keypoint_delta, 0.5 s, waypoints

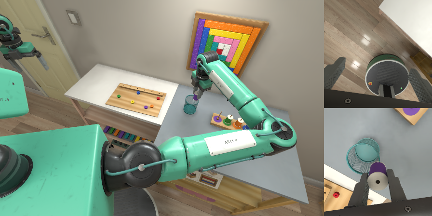R 200 572 567, -1 100 1, 41 2 -91, 30. L -625 457 614, 0 100 0, 98 0 17, 110. Base. Camera 753, 2 77 63, 100 -2 0

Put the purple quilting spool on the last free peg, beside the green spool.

R644501447503501495500500503 L500500500500500500500500500 B500500500
